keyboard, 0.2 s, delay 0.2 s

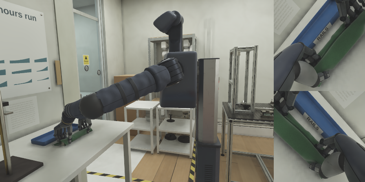R -348 405 1102, -3 100 2, -98 -3 17, 20, tips 22 27 125, 32 66 127, 5 58 125, -13 54 122, -28 55 109. L -410 404 953, -2 100 0, 75 2 -66, 19, tips 23 -28 125, 20 -65 126, 4 -60 126, -12 -55 122, -27 -56 109. Base. Camera 421, -1 14 99, 100 4 0

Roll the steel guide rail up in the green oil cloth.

R> x20 index -1 -3 0 ring 0 -1 0 little 1 -1 0 L> x15
